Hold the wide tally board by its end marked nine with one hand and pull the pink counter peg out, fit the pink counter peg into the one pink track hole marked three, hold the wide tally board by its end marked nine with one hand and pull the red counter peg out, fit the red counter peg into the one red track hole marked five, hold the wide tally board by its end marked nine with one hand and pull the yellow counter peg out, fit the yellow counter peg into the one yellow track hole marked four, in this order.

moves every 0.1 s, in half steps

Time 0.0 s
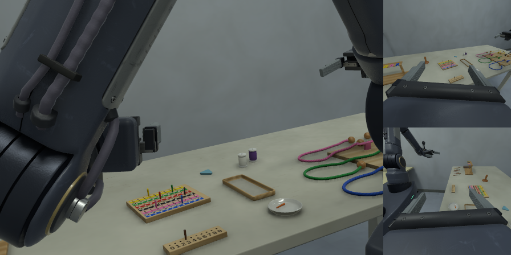C512 R586521466418522448446497584110e660457443 L470521361501511599600507499110e515452312

R503498499500500500492 L503498499500500500493
R487502502501502498500 L502502513496500499500
R464506507502508494477 L501506536492498499480
R437512511501512490500 L499512565485496499500
R417518515501516485462 L497518585480496497473
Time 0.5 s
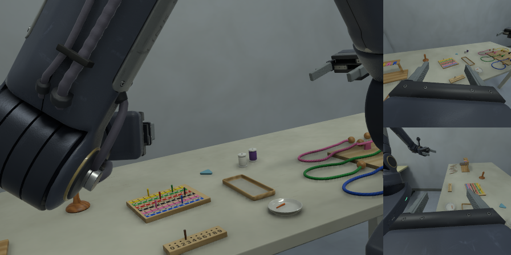C512 R575524468416527453451499587090e657457444 L469523372499519598600506500083e517450315

R406524517503520484500 L498524596476496496500
R406526517503520484474 L498526596475496498487
R406528517503520484500 L500528595475496498500
R406532517503520484484 L500530595475494498487
R407534520503522484500 L500534595476494496500
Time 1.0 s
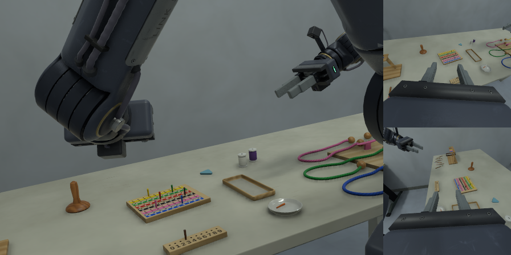C512 R549532473414541469468503595042e644459447 L468531398496541591600503503051e517448321

R407536520504522482484 L500536597476494496487
R408538518504522482500 L496536594475494498500
R408540518501522484484 L498538594475494498487
R412542517503520484500 L499540592475494498500
R411544519503520484487 L499542592475496498490
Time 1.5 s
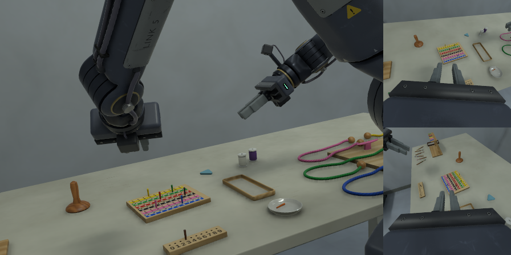C512 R523543478417555486486505599005e624464448 L467542425494561579600501507018e507453330

R414546518503522484500 L498544590475496498500
R417548517503522484500 L499546590475494498500
R418550517503520484500 L500548589475494498500
R420554518503520484500 L501550585475494498500
R423556517504520482500 L500552582475494498500
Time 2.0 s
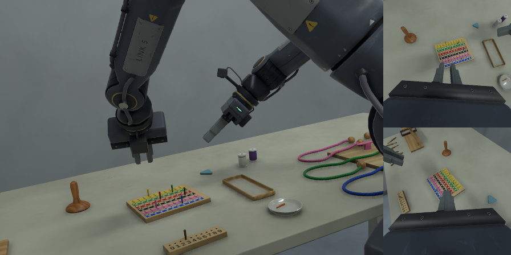C512 R500558483426567502506504600000e599474442 L466556449493577563599500511015e504458359

R429554517503520484500 L500550576478496497500
R439548511502518488500 L500546563482496498500
R453546510504514489500 L502544551484496499500
R468534508503510492500 L503532537487496500500
R482522504501506496500 L501520522493498502500
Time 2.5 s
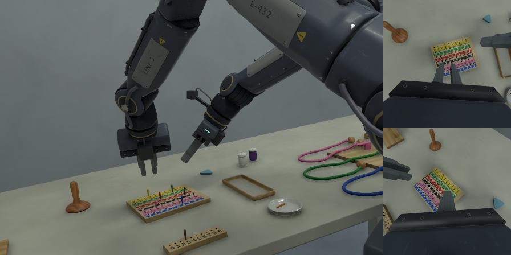C512 R486569486434574512518501598000e580492432 L466567464493586550599500514015e509468385

R493510502501504498500 L503510509496500501500
hold
hold
R503498499
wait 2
R505496497 L503496499
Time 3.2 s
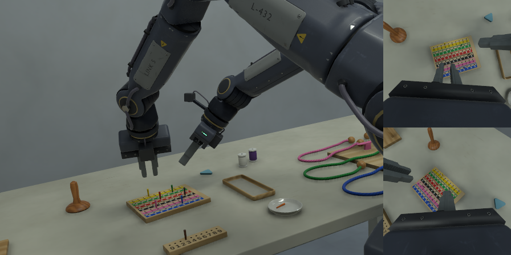C512 R485571486435575513520500598000e578494431 L466568464493587549599500514015e510470387

hold
hold
hold
R506510500 L504510499
R508522503 L506524502
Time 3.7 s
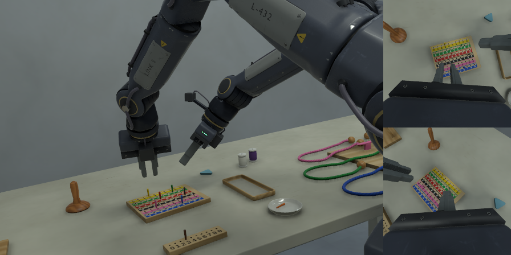C512 R485571485435575513519500598000e578494432 L466569464493587549599500514015e510470387

R508532503 L506534502
R508534503 L505538504
R508538503 L506542502
R506540502 L504542501
R504538499 L504530499
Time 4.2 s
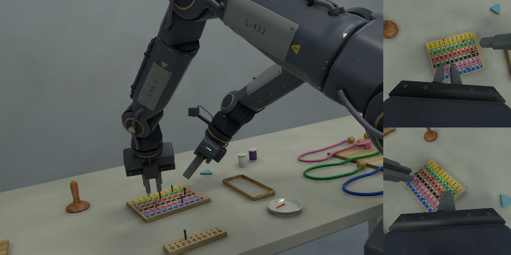C512 R486581487435575513519500598000e578500434 L467581465493587549599500514015e507477390

R504536499 L503512499
R503528499 L503504499
R503524499 L503502499
R504518499
R507518498
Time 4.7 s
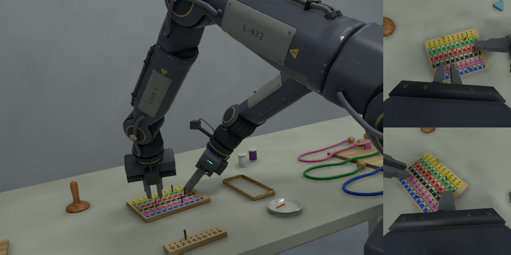C512 R487590487435575513520500598000e578506436 L467583465493587549599500514015e506478390

R506516496
R508524496501500498500
L502500501
R508526496
hold
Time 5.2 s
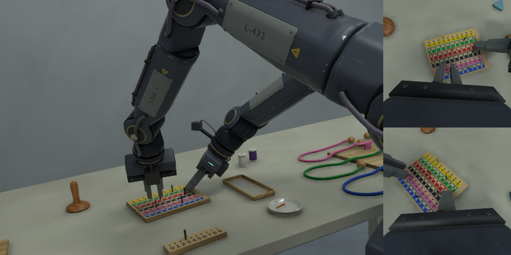C512 R487590487433573514520500598000e578506436 L467583465493587549599500514015e506479391

hold
hold
L499504502
R508528494 L499510502
R510530495 L499514502
L500514500
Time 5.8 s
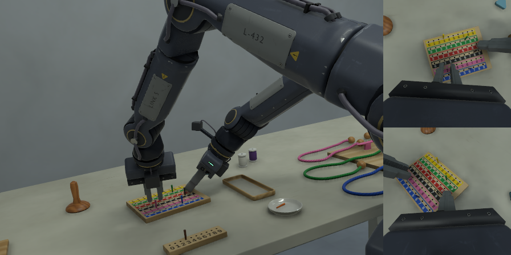C512 R487590487433573514520500598000e578506437 L466585466493587549599500514015e505480391

L500512500
L500508500
L500504500
L503502499
hold
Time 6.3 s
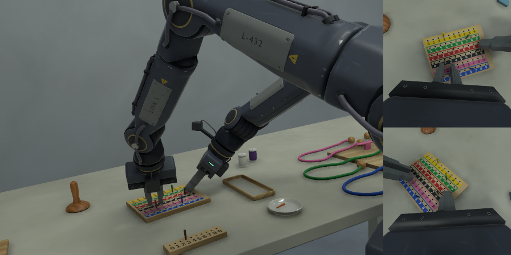C512 R487590487433573514520500598000e578506437 L467587465493587549599500514015e505482392

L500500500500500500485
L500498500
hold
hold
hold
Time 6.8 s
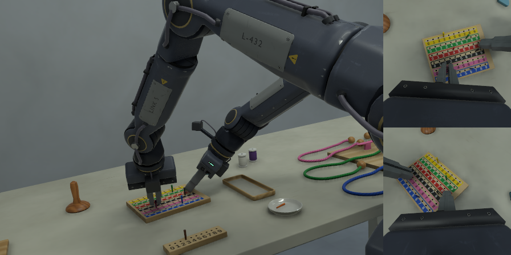C512 R487590487433573514520500598000e578506437 L466587466493587549599500514004e504482392

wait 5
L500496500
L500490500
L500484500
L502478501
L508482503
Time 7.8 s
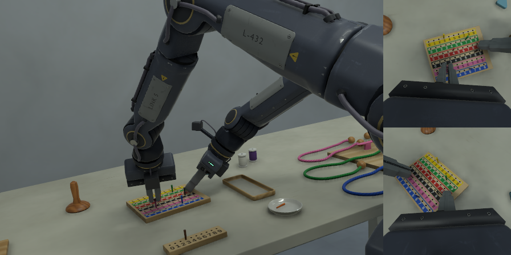C512 R487590487433573514520500598000e578506437 L466585466493587549599500514005e505480391

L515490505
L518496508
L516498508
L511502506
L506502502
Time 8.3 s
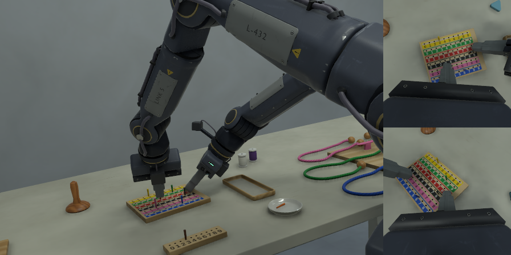C512 R487590487433573514520500598000e578506437 L470584467493587549599500514000e508479393

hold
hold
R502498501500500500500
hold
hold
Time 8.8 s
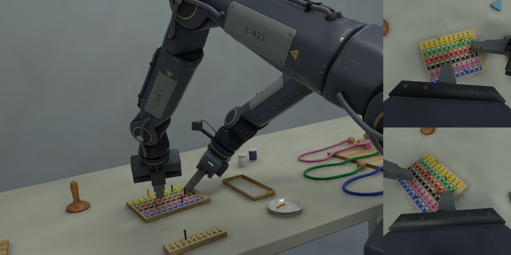C512 R486590487433573514520500598000e578506437 L470584468493587549599500514000e508479392

R504500495
hold
R503502497499500497500 L501496498500500500516
R506508496497500495500 L500490500
R506516494 L495484496502500501500
